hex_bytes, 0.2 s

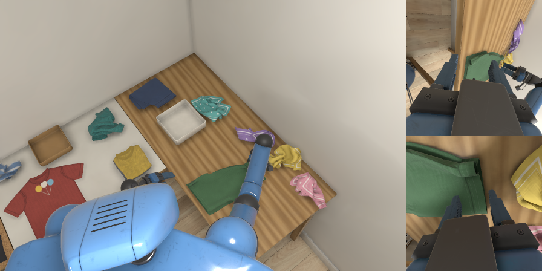R 182 1525 742, -10 99 -7, 81 12 57, 54. L -240 1496 673, 63 64 44, 53 -77 36, 60. Base. Camera 2378, -4 85 52, 100 5 0

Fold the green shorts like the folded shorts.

7FD80688D8008008006E08008008008008008005B7800800800
